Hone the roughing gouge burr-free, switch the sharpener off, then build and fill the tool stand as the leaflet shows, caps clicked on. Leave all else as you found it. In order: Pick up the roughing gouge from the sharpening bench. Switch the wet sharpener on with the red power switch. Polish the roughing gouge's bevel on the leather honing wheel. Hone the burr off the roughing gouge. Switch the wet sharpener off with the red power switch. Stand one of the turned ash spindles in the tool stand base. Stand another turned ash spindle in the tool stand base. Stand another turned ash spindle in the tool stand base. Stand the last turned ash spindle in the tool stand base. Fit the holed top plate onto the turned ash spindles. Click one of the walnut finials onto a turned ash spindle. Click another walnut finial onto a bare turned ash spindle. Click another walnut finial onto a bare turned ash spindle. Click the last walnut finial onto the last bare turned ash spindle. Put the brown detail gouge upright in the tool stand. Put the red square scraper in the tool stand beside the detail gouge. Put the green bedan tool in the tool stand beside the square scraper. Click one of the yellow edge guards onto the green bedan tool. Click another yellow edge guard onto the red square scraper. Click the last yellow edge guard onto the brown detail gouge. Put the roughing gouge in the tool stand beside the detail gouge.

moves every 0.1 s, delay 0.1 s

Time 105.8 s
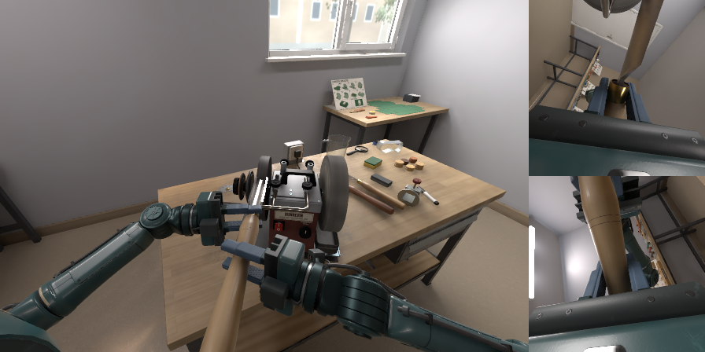C533 R481580309409505541498599483030e600588260 L496585338600501506500402518027e396597277 E516532

R500485500508500499500 L500486499499500500521
R500490500 L500492499499500500500
R499495500505500500500
R499498499
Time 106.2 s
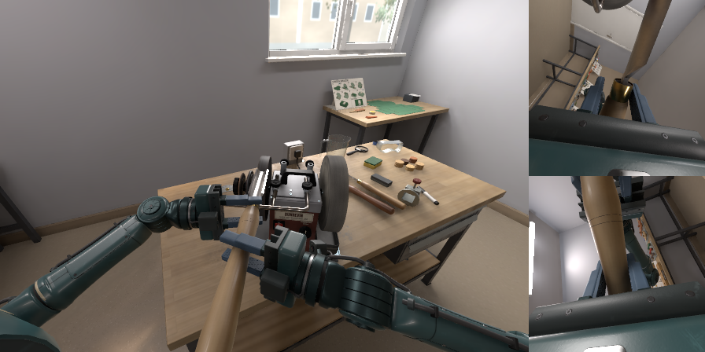C533 R481577310409503541499599489030e600587261 L496581337600501506500402518047e395596278 E516532

hold
hold
L500499500500500499500
L500498500501499492500
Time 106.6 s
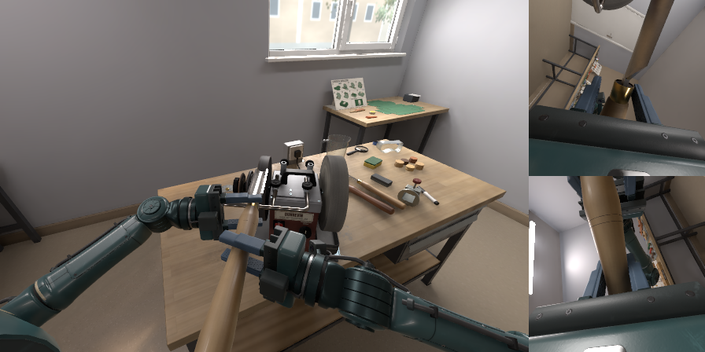C533 R481576309409503541498599488030e600587261 L496581338600501506499402519048e395596278 E516532

L501496500501498485500
L501496501500498482500
L501496501499497482500
L500496500498497482500
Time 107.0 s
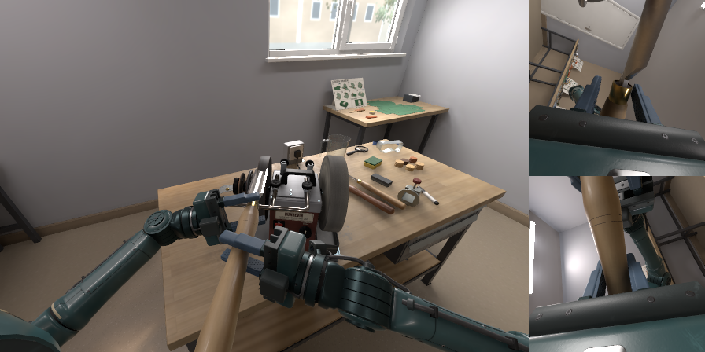C533 R481576309409503541498599488030e600587261 L497579338597476509474405518048e406608270 E516532

L499496501498498482500e527520485
L499496501498498482500
L498496501498498483500
L499498500499499489500e524512490
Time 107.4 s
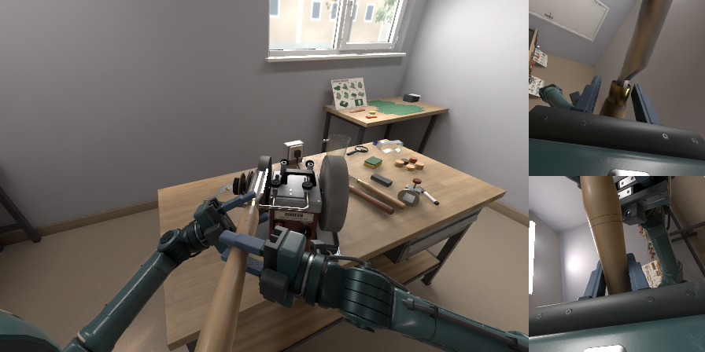C533 R481576309409503541498599488030e600587261 L496578338586451513449416520048e418616264 E516532

hold
hold
L500500499500500500460
L500500499500500500460
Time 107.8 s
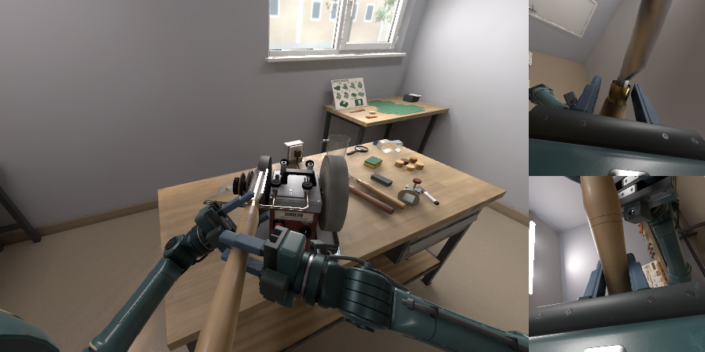C533 R481576309409503541498599488030e600587261 L496577338584448513446418520043e421617263 E516532

L500500499500500500460
L500500500500500501467
hold
L500500500500500500500
